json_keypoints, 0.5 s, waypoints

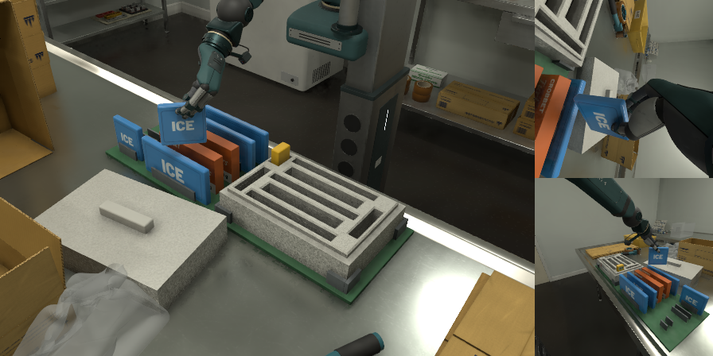R -3 763 230, 45 50 -74, -74 67 0, 12, tips 15 32 124, 21 59 126, 4 59 125. Base. Camera -687 1404 745, 47 -65 -60, -80 -60 2
{"arm": {"points": [-56.7, 703.4, 318.7, 9.4, 752.1, 229.6, -14.6, 773.8, 229.6], "thumb": [15.1, 31.6, 124.1], "index": [21.4, 58.7, 125.5], "middle": [4.1, 59.2, 125.1]}, "base": [0.0, 0.0, 0.000]}

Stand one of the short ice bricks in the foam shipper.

{"arm": {"points": [-56.7, 704.3, 318.2, 5.1, 756.7, 229.1, -9.8, 770.3, 229.1], "thumb": [17.1, 53.9, 116.5], "index": [20.2, 43.1, 119.5], "middle": [4.5, 51.6, 121.4]}, "base": [152.6, 21.0, 0.285]}
